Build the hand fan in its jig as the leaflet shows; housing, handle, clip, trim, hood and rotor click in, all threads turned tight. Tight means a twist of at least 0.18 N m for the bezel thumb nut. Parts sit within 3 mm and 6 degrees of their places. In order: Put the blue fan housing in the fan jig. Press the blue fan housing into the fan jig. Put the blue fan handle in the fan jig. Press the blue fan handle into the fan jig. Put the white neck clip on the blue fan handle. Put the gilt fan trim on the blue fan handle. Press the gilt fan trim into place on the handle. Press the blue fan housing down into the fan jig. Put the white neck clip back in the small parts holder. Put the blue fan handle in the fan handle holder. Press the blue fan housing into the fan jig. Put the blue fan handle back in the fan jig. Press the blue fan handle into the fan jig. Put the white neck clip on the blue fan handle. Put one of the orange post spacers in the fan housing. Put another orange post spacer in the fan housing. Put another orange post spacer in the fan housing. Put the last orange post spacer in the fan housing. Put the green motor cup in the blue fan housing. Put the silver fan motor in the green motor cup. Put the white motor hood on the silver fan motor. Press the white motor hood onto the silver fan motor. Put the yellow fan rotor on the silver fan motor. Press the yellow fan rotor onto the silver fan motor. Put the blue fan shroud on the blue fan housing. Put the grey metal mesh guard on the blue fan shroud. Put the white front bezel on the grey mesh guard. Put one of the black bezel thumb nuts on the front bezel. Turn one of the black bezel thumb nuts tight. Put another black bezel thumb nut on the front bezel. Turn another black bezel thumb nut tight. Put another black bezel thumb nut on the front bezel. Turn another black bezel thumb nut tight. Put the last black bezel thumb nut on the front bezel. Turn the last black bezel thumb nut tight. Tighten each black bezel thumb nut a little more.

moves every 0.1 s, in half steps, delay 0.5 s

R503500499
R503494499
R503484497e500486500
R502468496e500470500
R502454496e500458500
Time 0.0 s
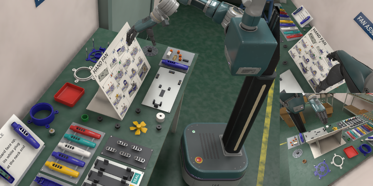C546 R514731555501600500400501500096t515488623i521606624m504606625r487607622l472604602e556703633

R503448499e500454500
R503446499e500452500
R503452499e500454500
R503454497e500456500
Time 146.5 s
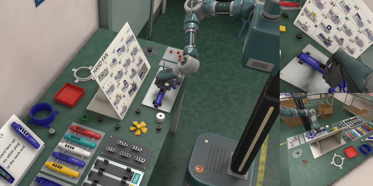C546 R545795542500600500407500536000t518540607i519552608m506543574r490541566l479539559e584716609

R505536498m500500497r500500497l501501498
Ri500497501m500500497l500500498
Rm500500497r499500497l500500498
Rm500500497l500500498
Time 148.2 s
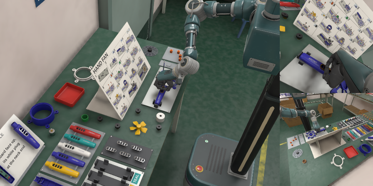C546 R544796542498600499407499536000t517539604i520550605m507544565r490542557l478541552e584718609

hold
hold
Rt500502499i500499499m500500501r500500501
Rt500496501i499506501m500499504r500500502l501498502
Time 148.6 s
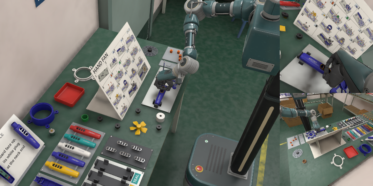C546 R544795542500600500407500536000t518540605i519550606m507544565r490542557l478541552e583717609

Rt500490501i498513501r500499506l500499503
R503506499t500488502i498514502m500498505r500499504l501498506
Rt500488503i498513502m500498504
Rt500491502i499510502r500500502l501499504
Ri500502500m500502504r500500502
Rt500499500r500500502
R501496498t500502500i500497500r500500502
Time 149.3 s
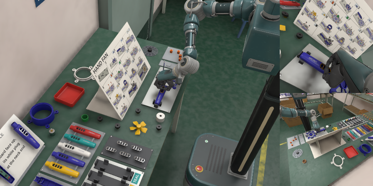C546 R545796542500600500407500536000t518537605i519555606m507543568r490541560l478540554e584717609

R502492496t500503499
Ri500499500
R501502498
hold
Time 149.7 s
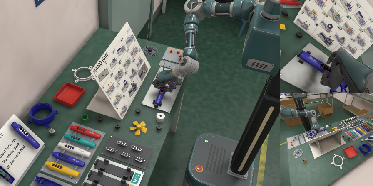C546 R545796542500600500407500536015t517525607i517568608m507542572r490541564l479539559e584717609

R501504498
hold
hold
Rt500499500i500499500
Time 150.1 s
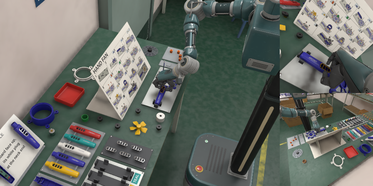C546 R545795542500600500407500536012t517528606i517566608m507544575r490541566l479539560e584717609

Rt500504500i500495500
hold
Ri501495500
Rt500499500i500499499
Rt500501499i500497498m500500498r500500499l500501499
Rt501502498i501496497m500500497r500500497l501500497
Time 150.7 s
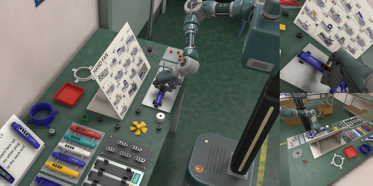C546 R545796542500600500407500536012t517528606i517566608m507544575r490541566l479539560e584717609

R502498496t500502499m500500497l501500497
R502496496t500503499i500496499m500500497r500500497l501500497
Ri500496499m500500497r500500497l500500497
R501496498m500500497
Rt500503499i501495498m500500497r500500497l500500498
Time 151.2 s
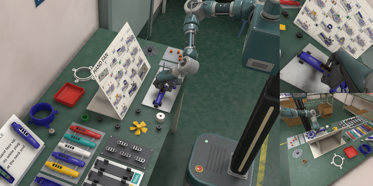C546 R545796542500600500407500536007t517531606i518562607m507544574r490541565l479539559e584717609

Rm500500497l501501498
Rm500500497r500501498
Rm500500497l500501499
Rr500501499l500501499
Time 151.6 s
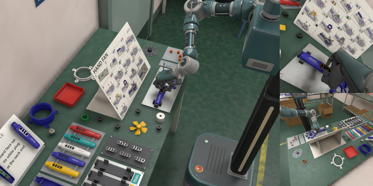C546 R545796542500600500407500536006t518532606i518561608m507544570r490541561l479539555e584717609

hold
Rl500501499
Rt500501499i500498499
Rt500499500i500501500l500499500
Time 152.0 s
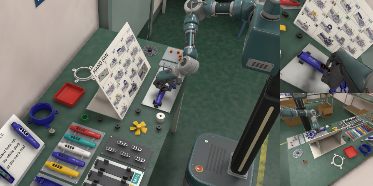C546 R545795542500600500407500536006t518532606i518561608m507544566r490541559l479540553e584717609

Rl500499501
Rt500498500i500502500
Rt500497500i500504500m500500504r500500502l500500502
Rt500498500m500500506l501499504
Rm500500506r500497504
Rm500500505r500497504l501499504
R503496499m499500504r500498503l500500503
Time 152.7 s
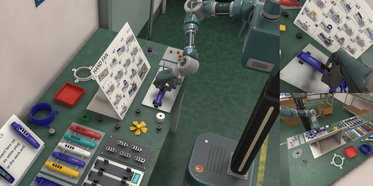C546 R545795542500600500407500536006t518531606i518561608m507544564r490542558l478540553e584717609

R503490499r500500502l500500502
R501488498
R501490498m500500501r500501501l500500501
Rr500501501
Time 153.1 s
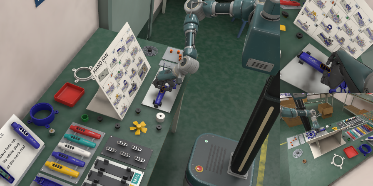C546 R545795542500600500407500536011t518529606i518565608m507544570r490541561l479539556e584717609

Rr500501501
Rr500501501
hold
hold
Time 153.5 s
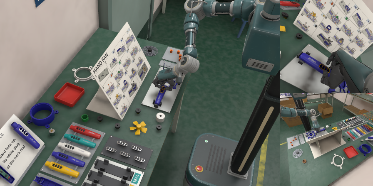C546 R545794542500600500407500536011t518529606i518565608m506544574r490539564l479539559e584716609

Ri500499500
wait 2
R502506496
R502510496
R502512496i499500500
R501508498
R501504498
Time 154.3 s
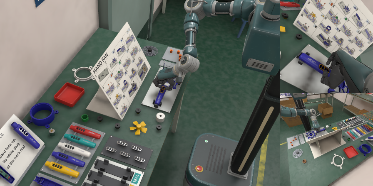C546 R545793542500600500407500536010t518529606i518565608m506544574r490540566l478539560e584716610

hold
hold
Rt500503500i501496500
Rt500505500i501495500
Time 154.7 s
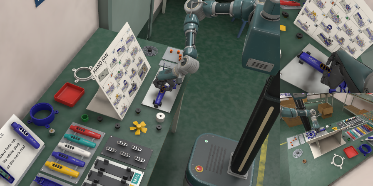C546 R545795542500600500407500536010t518529606i518565608m506544574r490540566l478539560e584717609

Ri501495500
Rt500503500i500495500
Rt500499500i500498499
Rt500501498i500496497m500500498r500500499l501500498
Rt501502498i501496497m500500497r500500497
R503494497t500504498i501495497m500500497l501500497
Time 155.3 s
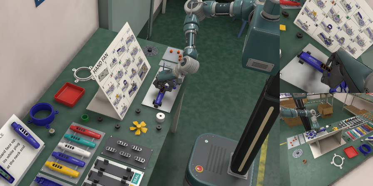C546 R545795542500600500407500536007t518531606i518562608m506544574r490540566l478539560e584718609

R503488497i501495498m500500497r500500497
R502486496m500500497r500500497l500500497
R502488496m500500497
Rm500500497r500500497l500500498
hold
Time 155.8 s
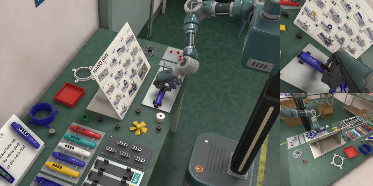C546 R545796542500600500407500536006t518532606i518561608m506544572r490540564l479539558e584718609

Ri500497499m500500497r499501498l500501498
Rt500501500i500498500m500501498
Rt500502502i500497502m500500508r500500507l500500506
Rt500503502i500497502
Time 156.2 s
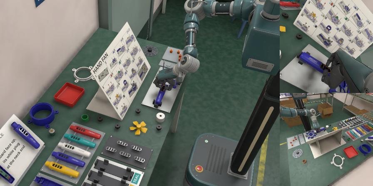C546 R545793542500600500407500536005t517532606i518561608m506544569r491540561l479539555e584717609

Rt500503501i500496501
Rt500504500
Rt500504500
Rt500504500
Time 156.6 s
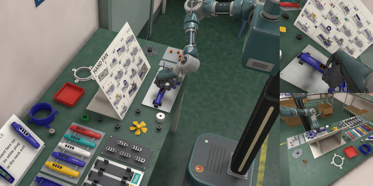C546 R545793542500600500407500536000t517536605i519555606m506544565r490541558l479540553e584716609

R501492498t500501499i500497498
R501476498t501502498i501496497m500500497r500500498l500500498
R501466498r500500497
R501470498m500500497l501500497
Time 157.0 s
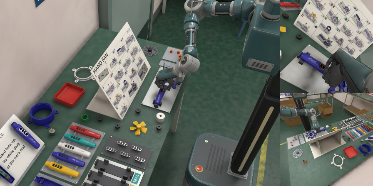C546 R545793542500600500407500536000t518539607i519552609m506544574r490540566l479539559e584716609

R502482496t500502499m500500497r500500497
R501492498i500497499l500501498
Rr499501498
Rt500502499i500498499m500500499
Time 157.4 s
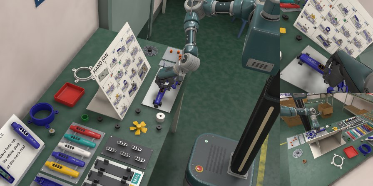C546 R545790542500600500407500536000t518540606i519551608m506544572r490540565l478539559e584716610

R502500496
Rt500501500i500500501
Rt500493508i498510510m500497508
Rt499477517i499529518m499505531r500500501
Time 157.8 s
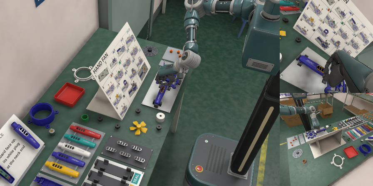C546 R545787542500600500407500536000t518540606i519551608m506544569r490540561l479540556e583714611

Rt498460517i502543515m497539553r500499503l500500501
Rt499457508i503542504m497560545r500498503l501498503
Rt500473501i505523499m501554523r500499503
Rt499487498i504508499m503530504r500500502l501499503
Rt499495498i503504499m503511499
Rr500501501
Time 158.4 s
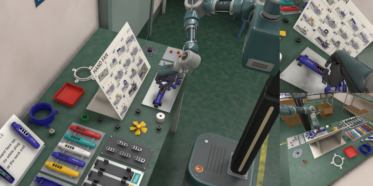C546 R545787542500600500407500536006t517532615i517563620m508541580r490541561l478540555e583714611

R502486501t500506501i501495500m501494500
R503458503t500513502i500489501m500488501e497472507
R506434516500504500500t500514501i500489500m500487500e501458522
R517426542500510500500m500488500e516452544
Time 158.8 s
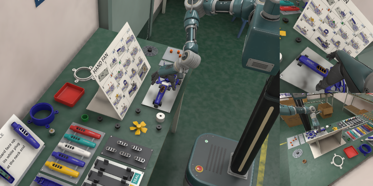C546 R545787542500600500407500536096t516490624i522603625m505602626r490540565l479539558e583714611

R527440570500514500500t500505500i500493499m500489500e536460563
R534468590500516500500i500489500m500490500e554474573
R534510590501516498500t499502498i500495500m500495500e561498567
R526554572501514498500t499508500i500495500m500497500e552524546
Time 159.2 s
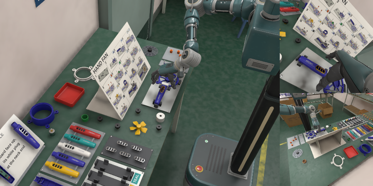C546 R545783542500600500407500536090t515493624i524598627m506599626r490540566l479539560e583711612

R518578545501510498500t500503500i500499500m500498500e534534523
R510576517t500506500i500495500m500495499r500500498l500500498
R503556503t500502500i500498500m500499500r500500501l500501500
R501538498m500499500r500500501l500500501
